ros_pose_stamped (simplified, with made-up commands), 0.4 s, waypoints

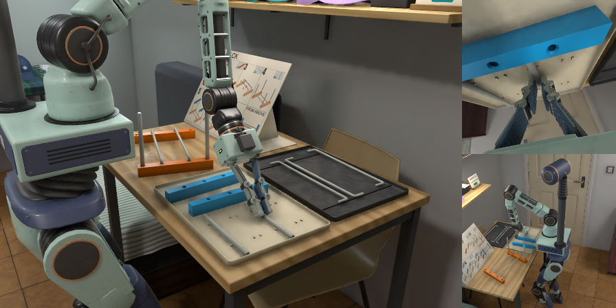R 342 -218 28, -3 -67 -74, 100 -4 -1, 11. Base. Camera -189 -873 498, 52 77 -37, 83 -56 0
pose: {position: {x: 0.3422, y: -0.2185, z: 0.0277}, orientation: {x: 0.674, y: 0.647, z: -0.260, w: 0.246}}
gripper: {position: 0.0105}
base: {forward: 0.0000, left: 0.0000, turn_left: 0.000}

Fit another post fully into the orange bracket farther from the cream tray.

pose: {position: {x: 0.3434, y: -0.2130, z: 0.0705}, orientation: {x: 0.674, y: 0.651, z: -0.254, w: 0.239}}
gripper: {position: 0.0000}
base: {forward: -0.0001, left: 0.0000, turn_left: 0.000}
